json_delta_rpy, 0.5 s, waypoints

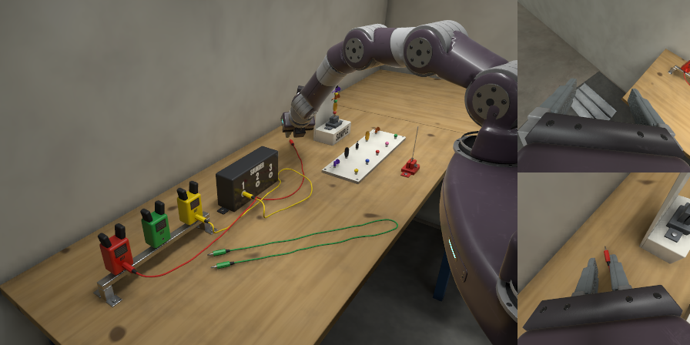R 518 -657 61, 28 -67 -69, -92 -39 0, 24. L 301 421 232, 82 21 -53, 25 -97 0, 94. Base. Camera 288 582 622, 24 -84 -49, -97 -26 -2

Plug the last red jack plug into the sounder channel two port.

{"right": {"position": {"x": 5.0, "y": -29.6, "z": -44.6}, "rotation": {"roll": 0.5, "pitch": 0.2, "yaw": 2.4}}, "left": {"rotation": {"roll": 0.0, "pitch": -0.1, "yaw": 0.0}}, "base": {"forward": 0.2, "left": -0.1, "turn_left": 0.0}}
